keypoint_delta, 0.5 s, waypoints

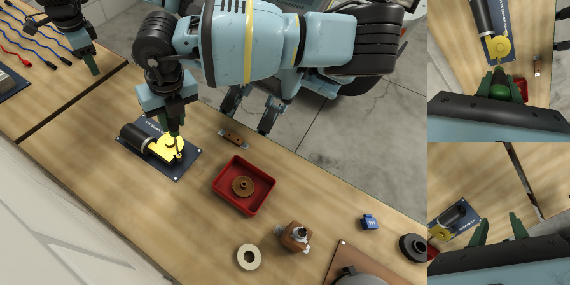R -335 470 548, 0 100 0, -58 0 82, 46. L -81 444 329, -2 100 1, 88 1 48, 29. Base. Camera 1494, 3 85 53, 100 -3 0

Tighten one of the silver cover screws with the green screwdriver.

R501500501497500498497499497 L500506499477500471525500533 B500500500
